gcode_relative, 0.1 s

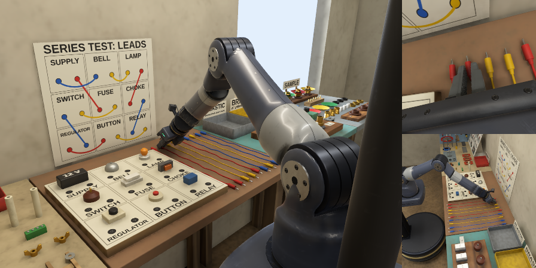R 775 -195 17, 70 7 -71, 9 -100 0, 10. Base. Camera -123 463 467, 67 -65 -34, -70 -72 0

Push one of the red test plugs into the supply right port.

G91 G1 X1.6 Y0.6 Z5.0 A-0.4 B-0.2 C0.5 S0.0
